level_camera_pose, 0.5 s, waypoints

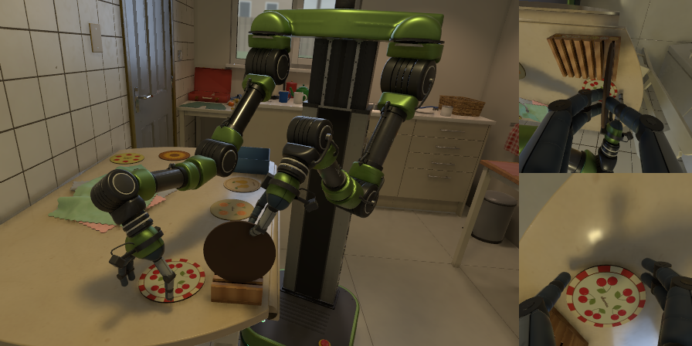R -224 524 590, -1 100 1, -92 -1 38, 101, tips 0 -59 146, 12 58 146, -12 58 147. L 14 367 606, -42 90 13, -11 9 -99, 0, tips 0 7 144, 12 -9 146, -12 -8 145. Base. Camera 1342, 2 36 93, 100 -6 0
R444631398499600501408499538101t500500500i500500500m500500500 L503592401458590513489509401000t500500500i500500500m500500500 B500500500

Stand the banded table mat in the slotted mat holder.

R444631398499600500408500539101m500499499 L503597401458590513489509401000t500475485i500524487m500524486
